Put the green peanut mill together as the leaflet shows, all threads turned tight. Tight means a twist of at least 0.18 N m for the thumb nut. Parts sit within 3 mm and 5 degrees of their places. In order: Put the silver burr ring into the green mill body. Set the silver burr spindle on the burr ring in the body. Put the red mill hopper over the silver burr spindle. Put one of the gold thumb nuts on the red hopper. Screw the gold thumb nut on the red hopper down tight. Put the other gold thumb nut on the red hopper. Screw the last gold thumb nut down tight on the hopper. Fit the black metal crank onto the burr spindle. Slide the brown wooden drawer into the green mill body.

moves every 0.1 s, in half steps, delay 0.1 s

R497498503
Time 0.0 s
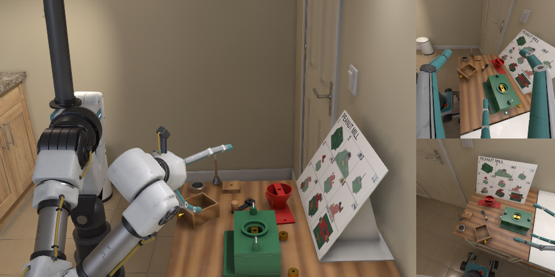C523 R487614490532542585582533453175t500404700i583548700m417548700e408653423

R497494503
R497482503e510500509
R496468502e518490513
R496454502e521478516
R497444503e519466512
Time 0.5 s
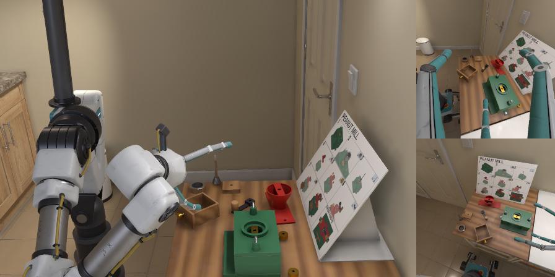C523 R487612490532542585582533453175t500404700i583548700m417548700e410653424

R497438503e516458509
R497438503e512454508
R497440503e509454508
R497444503e506454508
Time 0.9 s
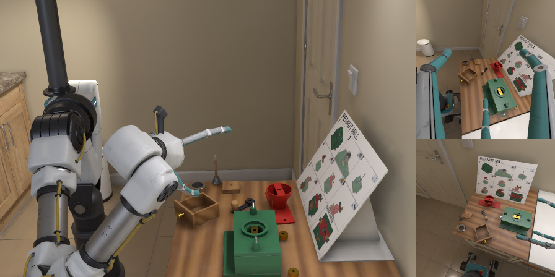C523 R486600490532542585582533453175t500404700i583548700m417548700e414643426

R500446503e503456508
R500448503e503456508
R500448503e502456507
R497446503e503456506
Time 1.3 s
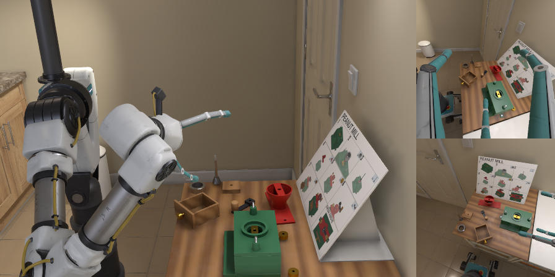C523 R487592490532542585582533453175t500404700i583548700m417548700e415636427

R497448503e503456506
R497448503e503458506
R499452504e502460507
R497450503e503458508
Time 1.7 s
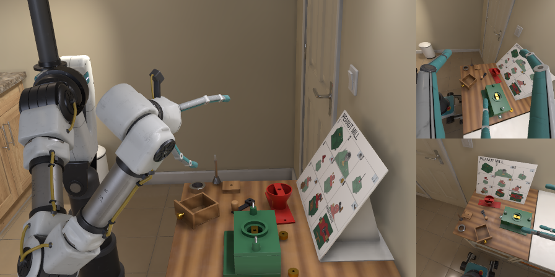C523 R487583490532542585582533453175t500404700i583548700m417548700e416628428

R497454503e502462510
R497462503e499468513
R500476503e499482513
Re500494508
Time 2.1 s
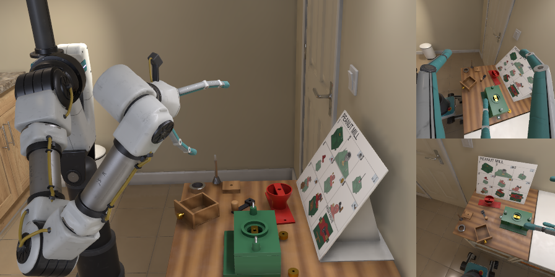C523 R487575490532542585582533453175t500404700i583548700m417548700e417620429

hold
hold
hold
hold
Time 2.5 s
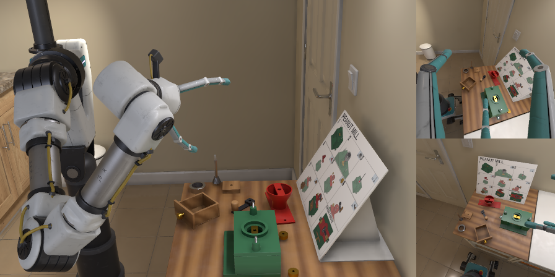C523 R487574490532542585582533453175t500404700i583548700m417548700e417620430

R496498504
R498498509
R501502517497496500500
R506504529497494500500e517502505
R511508539494492500500e529504510
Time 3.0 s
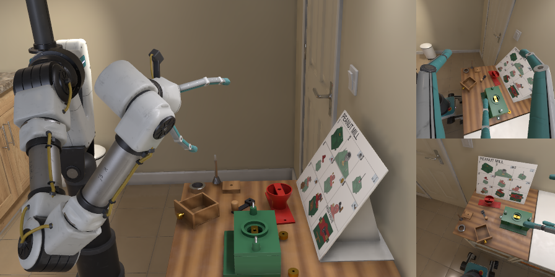C523 R487575492531542585582533453175t500404700i583548700m417548700e417619430

R513512552494490500500e535506515
R513514563492486500500e542502516
R514516574490484499500e546500517
R513518584489482498500e555498520
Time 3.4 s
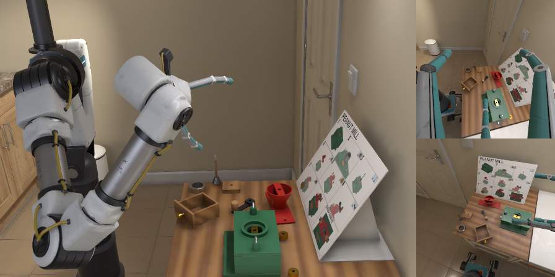C523 R489578501525546585585532458175t500404700i583548700m417548700e423620432

R512520594486480498500e561496522
R507522603484478497500e566492525
R503522610481476497500e569486525
R497526613478476494500
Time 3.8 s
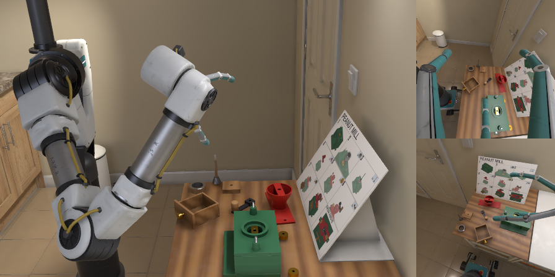C523 R491582517515553583590527467175t500404700i583548700m417548700e435618436

R492528614475474491500
R485532613474474490500e572472530
R479536610473472489500e572462527
R473540605470472486500e571454526
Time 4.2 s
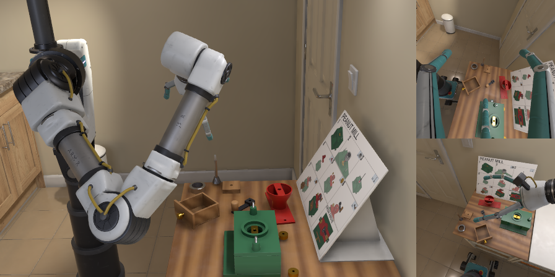C523 R489589536505565576596518478175t500404700i583548700m417548700e450613441

R470544596468472485500e569448528
R468548587467474483500e565444529
R466552574465476482500e559440527
R466554561464476481500e557436527
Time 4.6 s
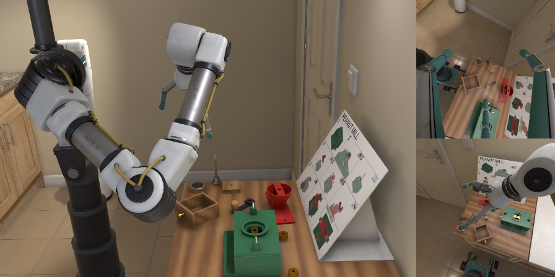C523 R484598552500579561600506492175t500404700i583548700m417548700e464604448

R467556548464478481500e551432521
R471558536465478482500e544432520
R476556524466480480500e538432518
R481554512468482482500e532434515
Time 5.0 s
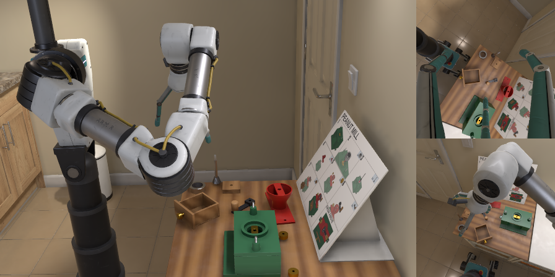C523 R479610559502591542600494506175t500404700i583548700m417548700e475592454

R486552504468484482500e529436515
R488548495471486485500e522440512
R492542490474488484500e518446510
R495536488477490487500e513452506
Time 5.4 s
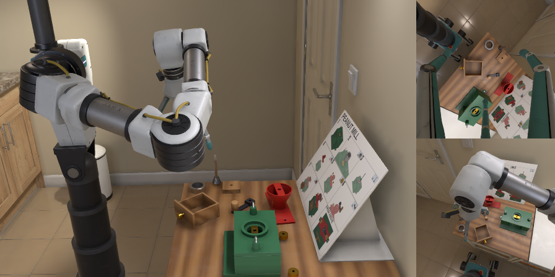C523 R478621558510597523597485519175t500404700i583548700m417548700e482578458

R496528486481492488500e507458507
R498522487484492491500e504464504
R499516489488494492500e501474499
R498512493491496495500e501482496
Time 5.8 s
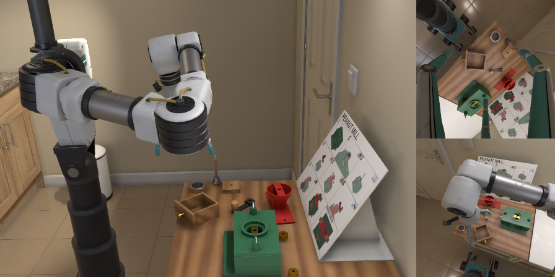C523 R478625555515598513595482525175t500404700i583548700m417548700e483572460

R500506497
hold
hold
hold
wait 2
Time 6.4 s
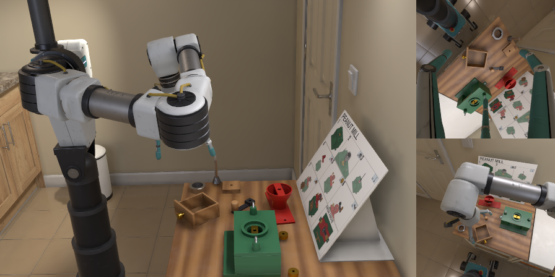C523 R478627553517598511594481527175t500404700i583548700m417548700e484570461

R496496504
hold
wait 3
R494514513503500497500t500505500i496498500m504498500
R490532526505500494500t500510500i491495500m509495500
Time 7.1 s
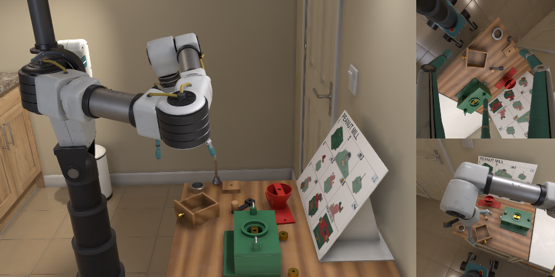C523 R478626554517598511595481526175t500404700i583548700m417548700e484570461

R485554543511498491500t500512500i490494500m510494500
R484570553516498488500t500511500i491494500m509495500
R482582559518498486500t500511500i491495500m509495500
R481586563519498485500t500511500i490495500m509495500
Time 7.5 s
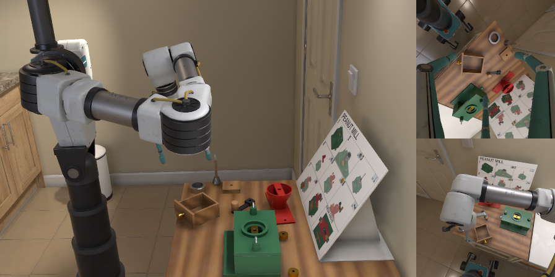C523 R477635560521596517593475526151t500418700i571541700m429541700e485576464

R479588565521498486500t500511500i490495500m509494500
R479588565522498485500t500511500i491494500m509494500
R481586563521498486500t500511500i491494500m510495500
R482580559518498486500t500511500i490494500m510495500
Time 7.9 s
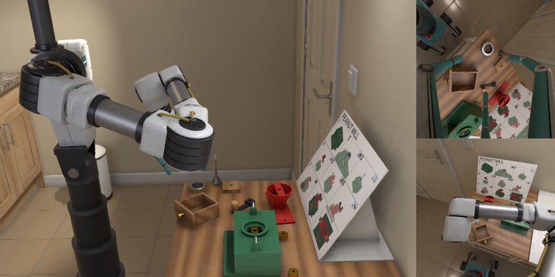C523 R474650572529591528590464523122t500433700i559534700m441534700e484588469

R486566549515500489500t500511500i490495500m510495500
R489548536511500491500t500511500i490495500m510494500
R493526520t500503500i495497500m504497500
Rt500517498i478487497m521487497
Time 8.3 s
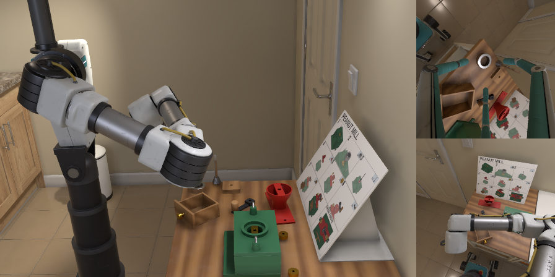C523 R472663581535586537587456520092t500449700i546527700m454527700e482600473

Rt500503500i497498500m503498500
R497500503t500511498i488493498m513493498
Rt500493501i509505501m492505501
hold
